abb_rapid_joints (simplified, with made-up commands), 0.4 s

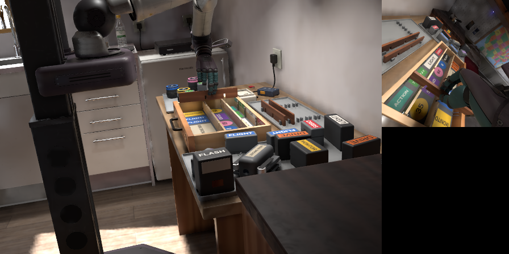R joints -5 78 57 85 108 -101 -6, 436 203 857, -9 -7 -99, -7 -100 7, 2, tips 15 37 125, 23 54 125, 6 54 126, -10 42 59, -22 40 54. Torso joints 749. Base. Camera 68 -1181 1195, 19 93 -31, 97 -23 -10
MoveAbsJ [-5.2,78.2,57.2,84.8,107.8,-100.5,-6.0], v10, fine, tool0;
g_MoveTo 2.4;
Set_thumb [14.6,37.1,124.7];
Set_index [23.2,54.4,125.0];
Set_middle [6.2,54.5,125.6];
Set_ring [-9.7,41.5,59.2];
Set_little [-21.5,40.2,53.8];
Set_torso [749.3];
Set_base [0.0,0.0,0.0];

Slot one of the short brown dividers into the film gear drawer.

MoveAbsJ [-6.2,80.0,56.1,82.3,107.4,-101.1,-8.4], v30, fine, tool0;
g_MoveTo 0.0;
Set_thumb [15.8,44.3,122.6];
Set_index [22.5,50.8,123.6];
Set_middle [5.7,51.0,124.2];
Set_ring [-9.8,41.0,59.8];
Set_little [-21.3,40.2,53.8];
Set_base [0.0,0.1,0.0];
